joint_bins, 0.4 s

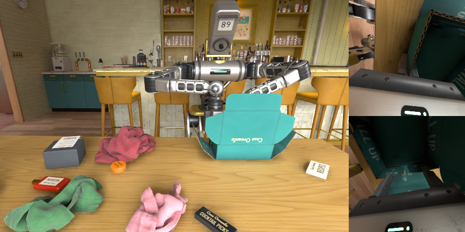R joints 81 33 -88 104 80 -88 -20, 425 -103 85, 3 0 -100, 100 1 3, 81. L joints 95 18 -119 111 81 -63 4, 349 42 15, 4 0 -100, 100 -2 4, 3. Torso joints 328. Base. Camera 1191 -316 402, -96 5 -28, 5 100 0

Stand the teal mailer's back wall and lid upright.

126 125 128 129 126 129 132 177 128 128 128 128 128 128 128 1 128 128 128 128
